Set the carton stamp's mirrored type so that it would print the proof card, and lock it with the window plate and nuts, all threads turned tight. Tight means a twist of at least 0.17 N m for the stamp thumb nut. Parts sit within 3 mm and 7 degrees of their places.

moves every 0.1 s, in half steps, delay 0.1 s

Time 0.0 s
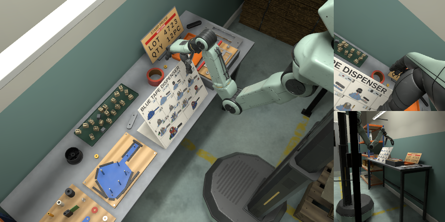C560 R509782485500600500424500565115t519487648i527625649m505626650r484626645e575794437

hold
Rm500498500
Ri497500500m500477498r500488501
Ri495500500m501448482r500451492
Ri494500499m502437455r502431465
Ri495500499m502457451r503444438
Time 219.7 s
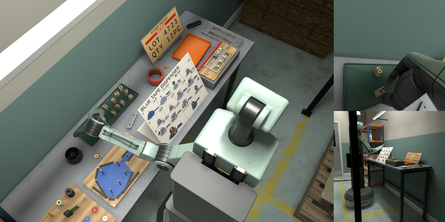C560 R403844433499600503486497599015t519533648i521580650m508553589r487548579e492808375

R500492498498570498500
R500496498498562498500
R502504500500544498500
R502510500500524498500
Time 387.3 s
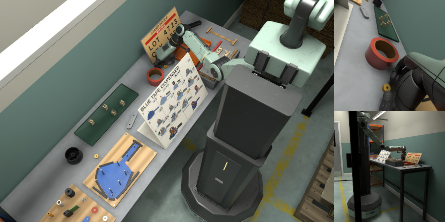C560 R490857541500600500406500465018t522530629i523582630m508553590r487548580e563792484

R500514500
R502510500
R502506500
R500504500
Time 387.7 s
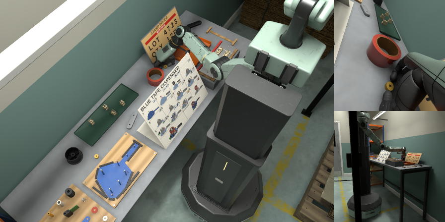C560 R490860541500600500406500465018t522530629i523582630m508553590r487548580e563792484

hold
hold
Rt500502500i500499501
Rt500505500i500496501
Rt500509500i501493501
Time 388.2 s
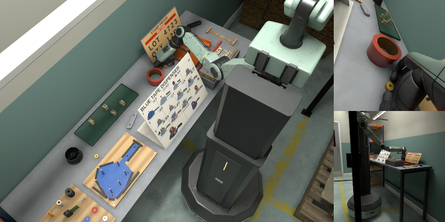C560 R490860541500600500406500465018t522530629i523582630m508553590r487548580e563792484

Rt500510500i501490501
Rt500498499i500499500
Rt500499499i500500499m500500497r500500497
Rt500500498i500499498m500499496r500500496
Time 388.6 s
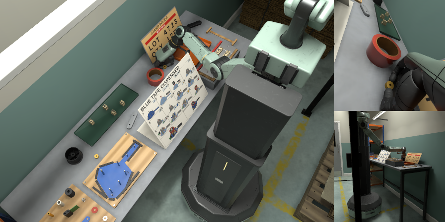C560 R490860541500600500406500465009t522536629i524576630m508553590r487548580e563792484

Rt500503499i500497499m500500496
Rm500500496r500500496
Rt500503499i500497500m500500496
Rm500500496r500500497
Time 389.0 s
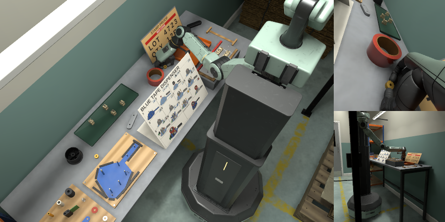C560 R490860541500600500406500465008t522537628i524575629m508552584r487548574e563792484

Rm500500496r500501497
Rt501503500m500500496r500501497
R502498498i501497500m500500496r500501497
R502480498m500501497r500501497
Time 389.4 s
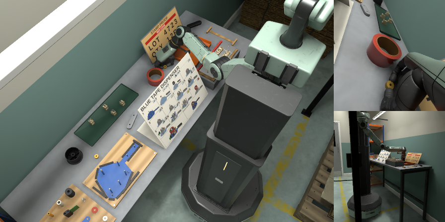C560 R490860541500600500406500465007t522537628i524574629m508552579r487549570e563792484

R508458501t500504499
R531444507500504500500t500503499i500497499r500502499
R563442515500510500500t500502499i500498499m500500502r500501501
R590446519498514500500i500497499r500500502
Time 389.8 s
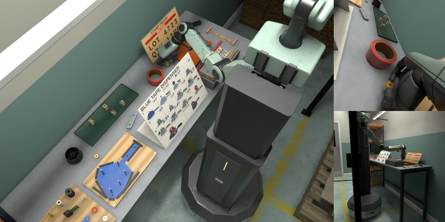C560 R495851542500600501406500467007t522538628i524574630m508553576r487551568e565794483

R608454521498516500500t500503499
R614462524498516498500t501504499
R616466524498516498500i501496498m500500499r500500499
R618468526498516498500r500501498
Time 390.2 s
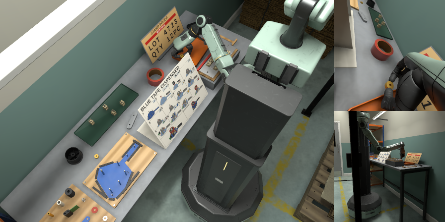C560 R519841547499600501402500479007t522538628i524574630m508553578r487551570e577800480

R620470527498516498500m500501498
R618470526498518500500
R618470524498518500500
R618470524500516498500
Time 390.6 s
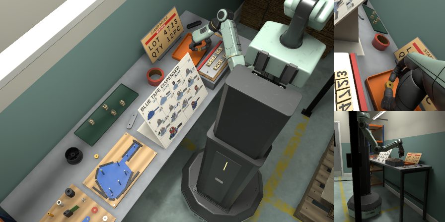C560 R545834553499600500400499492008t522538629i524574630m508554576r487552568e589803480

R618470526500516498500
R620476527498518498500
R618482524498516498500
R602498521500514498500
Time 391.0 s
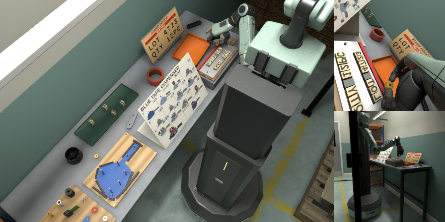C560 R571828558499600500400499505008t522538629i524574630m508554576r487552568e599802482

R579514518500512498500
R545528511
R516532504
R502522500
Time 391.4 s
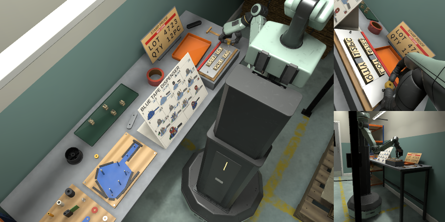C560 R585832561499600500401499512008t522537629i524574630m508554576r487552568e606801482

Rt500502499i500498499m500499501r500499501
R500500500500500500500m500499503r500499502
Rm500499504r500499503
Rr500499503
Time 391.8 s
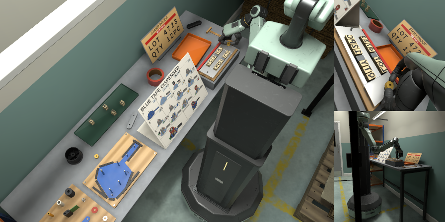C560 R585834561500600500401500512008t522537629i524574630m508553578r487551569e606802482

hold
Rm500500502r500499502
hold
hold
R502500500500502500500
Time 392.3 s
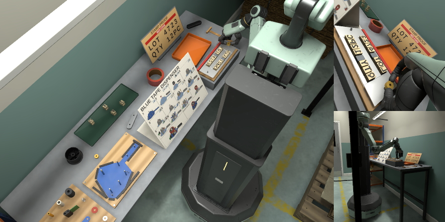C560 R585834561500600500401500512007t522537628i524574630m508553582r487549573e606802482

R504502498
R504506498
R502508498
R500510500
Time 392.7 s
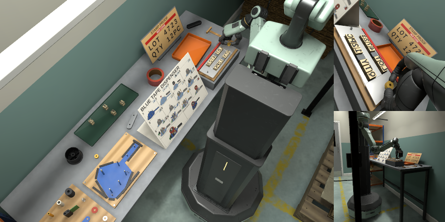C560 R586835561500600500401500512007t522537628i524574630m508553582r487549573e607802481

R500508500
R500504500
hold
hold
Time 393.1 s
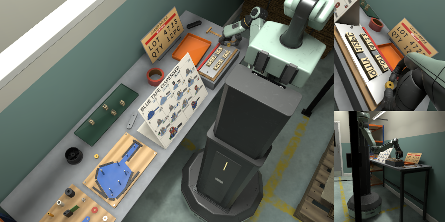C560 R586836561500600500401500512007t522537628i524574630m508553582r487549573e607802481

R500502500i501497499
R500504500500504500500t501506498i501494498
R500504498500528500500t501509497i501491496m500500498r500501498
R502502498500554500500m500500496r500501497
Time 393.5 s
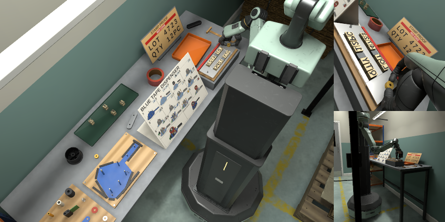C560 R586837562500600500401500517007t522538628i524574630m508553582r487549573e606802481

R502500498500570500500t502510496i502491496r500501497
R502498496502580500500t503513495i502489495m500501497r500501497
R502498496502582500500t503515494i502487494m500501498
R500500496502580500500t503513494i502488494
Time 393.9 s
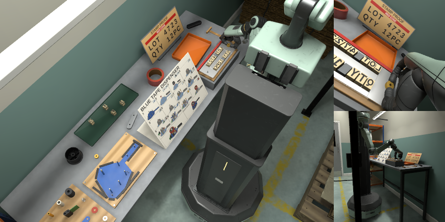C560 R586837561500600500425500566006t521539628i524573630m508554577r487551569e604810468

R500500498502570498500t501505498i501495498m500499500
R500500498500556498500t500499500i501500500m500499501r500500501
R500500498500516500500t500499500i500501500
R498500500500470500500t500499500
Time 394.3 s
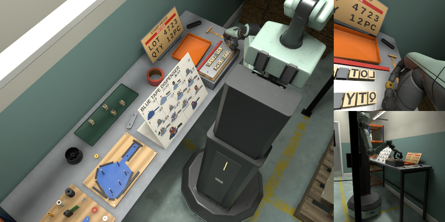C560 R587837561500600500462500592007t521538629i524574630m508553577r487551569e601814456

R500502502500440500500t501499499i500500499
R498502504500426500500t500497501i500502500
R498500504500420500500t500497500i500502499
R498500502500416500500i500501500
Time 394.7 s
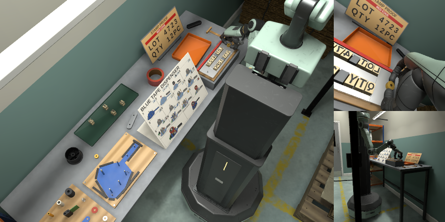C560 R586837561500600500430500571010t522536628i524576630m508553578r487551569e603811463

R498500502500416500500t501503500i500498501m500499512r500497511
R498498502498422500500t501504499i500498500m500499511r500497510
R498498500498450500500t501500500i499500500m500500509r500499508
R500498500498506502500t500500499i500499500
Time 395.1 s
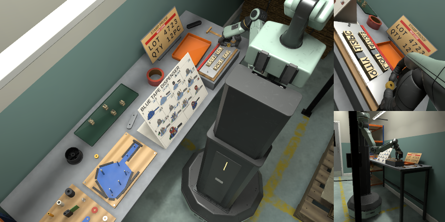C560 R586837561500600501401500512009t523536629i524575630m508552588r487548579e606803479

R500498500498554500500t500506498i501494498m500501498r500500498
R502500498500578500500t501511496i502489496m500500496r500500496
R502500498502586500500t501513495i502489495
R502498498502586500500t502510496i502492496m500500496r500500496
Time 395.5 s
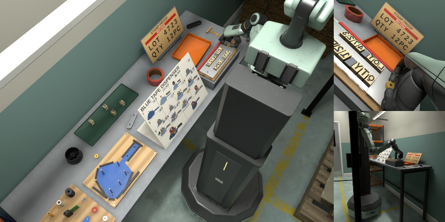C560 R586837561500600499414500551006t522538628i524573629m508552586r487549577e605807472

R500498498500582500500t501507497i501493497m500500497
R500498498500572500500t500502499i500497499m500500501r500500501
R500500498502556498500t500499500i499500500
R500500500502514498500i500501500
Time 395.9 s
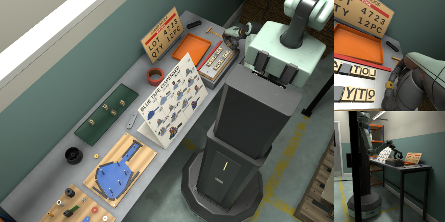C560 R586837561499600499456500590006t521537628i524573630m508552585r487548575e601813458

R498500500500468498500t501499500
R500500502500440500500t500498501i500501500
R498500502500426500500t500498501i500501499
R498500502500420500500t500498500
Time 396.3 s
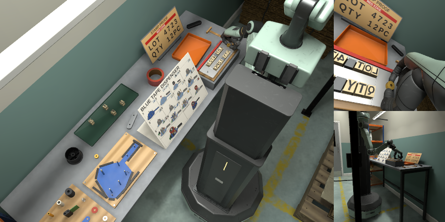C560 R586837561500600500434500575009t522535629i524575630m508552586r487549576e602812461

R498498502500416500500t500499499
R498498502498416500500t501504500i500499501m500500504r500500504
R498498500498424502500t501504499i500498500m500500503r500500503
R500498500498456502500t501500500i499500501m500500503r500500503
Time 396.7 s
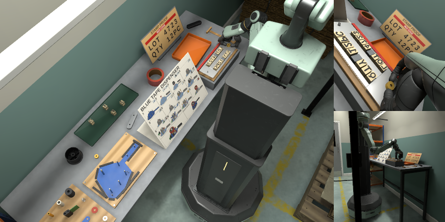C560 R586837561501600501404500529010t522535628i524575630m508552587r487548577e606805476

R500500500498512500500t500501499i500499500
R500500500500558500500t500506498i501494498m500500497r500500497
R502500498500580500500t501510496i502491496
R502498496500586500500m500500496r500500496
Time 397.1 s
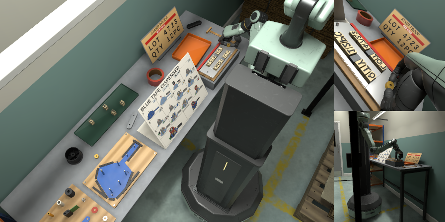C560 R586837561500600500407500538006t522537628i524573630m508552587r487549578e606805476

R502500498500584500500t501508497i501493497m500500496r500500497
R500498498502580500500t501505498i501495498m500500498
R500498498502572498500t500502500i500499500m500500501r500500501
R500498498500554498500t500499500i500501500m500500503r500500502
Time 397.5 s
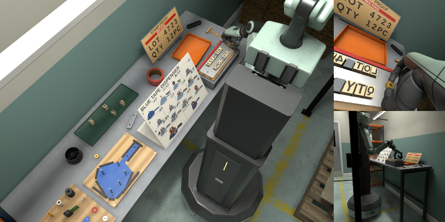C560 R586837561500600500447500585005t522538628i524573630m508552584r487549574e602812461

R498500500500510500500m500500502
R498500502502464500500t501499500i500501499
R500500502502438500500t501499500
R500500502500428500500t500498500i500502500
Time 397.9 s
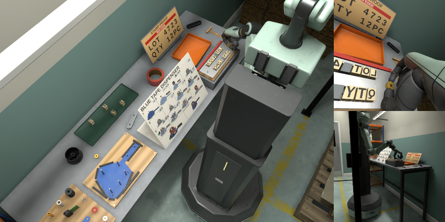C560 R586837561500600500449500586008t522536628i524574630m508552586r487549576e601813459

R498500502498420500500
R498500502498414500500t499498500
R498498502500416500500t500501500i499500501m500500504r500500503
R498498500500424502500t501505499i500496499m500500502r500500502
